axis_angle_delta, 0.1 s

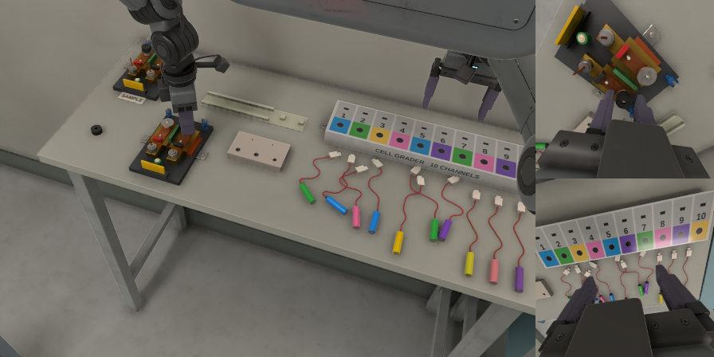R 367 -154 185, 0 0 -100, 0 -100 0, 94. L 254 371 61, 0 0 -100, 85 53 0, 34. Base. Camera -435 -39 819, 61 20 -77, 33 -94 2

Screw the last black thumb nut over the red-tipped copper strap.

right position: 0.0 0.0 0.0
left position: -0.1 0.3 1.3; rotation: 0.00 0.00 1.00 8.7
base: 0.0 0.0 0.0
